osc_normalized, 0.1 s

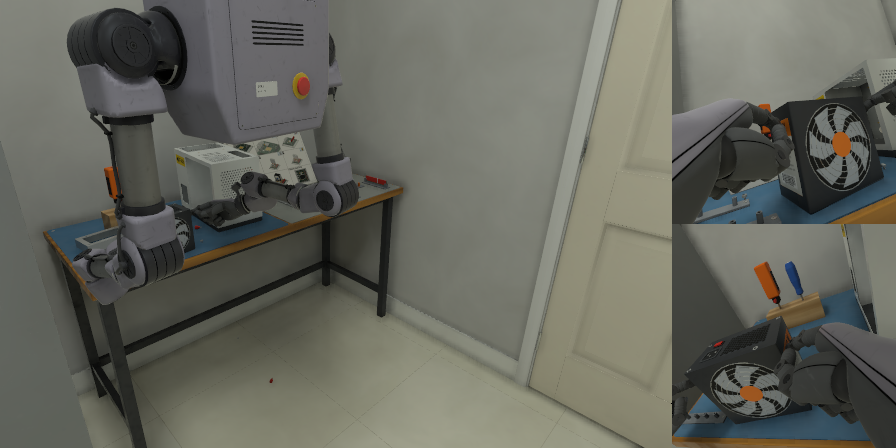R 424 -132 853, 23 83 -51, 97 -26 1, 0, tips 33 78 95, 27 115 119, 5 40 64, -11 38 58, -27 36 55. L 455 38 812, 44 -72 -54, -66 15 -73, 0, tips 33 -78 95, 26 -107 123, 5 -40 64, -11 -38 59, -27 -36 54. Base. Camera -634 559 1353, 56 -74 -38, -80 -61 1

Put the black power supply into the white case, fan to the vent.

[-0.002, -0.015, 0.006, 0.000, 0.000, 0.000, 1.00, 0.000, 0.000, 0.000, 0.000, 0.000, 0.000, 0.000, 0.000, 0.000, 0.000, 0.000, 0.000, 0.000, 0.000, 0.000, -0.002, 0.023, 0.003, 0.000, 0.000, 0.000, 1.00, 0.000, 0.000, 0.000, 0.000, 0.000, 0.000, 0.000, 0.000, 0.000, 0.000, 0.000, 0.000, 0.000, 0.000, 0.000, 0.000, 0.000, 0.000]
